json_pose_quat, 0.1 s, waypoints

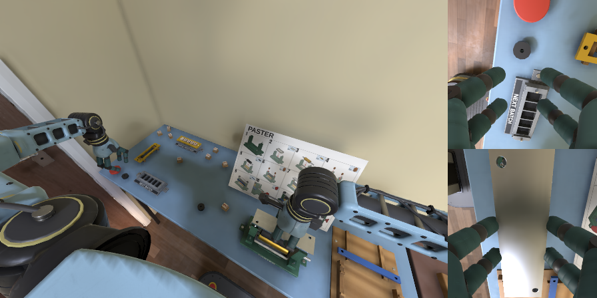R 333 -40 161, 0 1 -100, 100 0 0, 42, tips 19 -29 130, 19 29 131, -19 29 131, -19 -29 131. L 279 655 114, 0 0 -100, 98 20 0, 32, tips 18 24 131, 19 -24 131, -19 -24 131, -19 24 131. Base. Camera 124 41 637, 62 33 -71, 48 -88 0
{"right": {"position": [0.333, -0.040, 0.161], "rotation": [0.002, -0.708, -0.706, -0.002], "gripper": 0.042, "thumb": [0.019, -0.029, 0.130], "index": [0.019, 0.029, 0.131], "middle": [-0.019, 0.029, 0.131], "ring": [-0.019, -0.029, 0.131]}, "left": {"position": [0.279, 0.655, 0.114], "rotation": [0.002, 0.633, 0.775, 0.001], "gripper": 0.032, "thumb": [0.018, 0.024, 0.131], "index": [0.019, -0.024, 0.131], "middle": [-0.019, -0.024, 0.131], "ring": [-0.019, 0.024, 0.131]}, "base": [0.000, 0.000, 0.000]}

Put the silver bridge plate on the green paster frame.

{"right": {"position": [0.333, -0.040, 0.156], "rotation": [0.002, -0.705, -0.709, -0.001], "gripper": 0.027, "thumb": [0.019, -0.014, 0.126], "index": [0.019, 0.005, 0.123], "middle": [-0.019, 0.005, 0.123], "ring": [-0.019, -0.005, 0.123]}, "left": {"position": [0.279, 0.654, 0.114], "rotation": [0.001, 0.636, 0.772, -0.002], "gripper": 0.033, "index": [0.019, -0.025, 0.131], "ring": [-0.019, 0.023, 0.131]}}
